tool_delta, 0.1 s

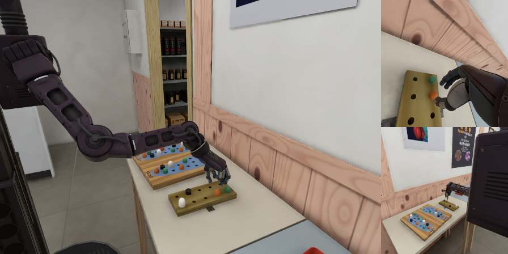R 81 416 625, 0 100 0, 98 0 -21, 26, tips 13 20 104, 20 59 105, 5 59 105, -8 34 56, -18 33 50. Camera 491, -1 33 94, 100 2 0

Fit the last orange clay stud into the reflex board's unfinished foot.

R498502501499500501500t500499500i500500500m500501500l500500500
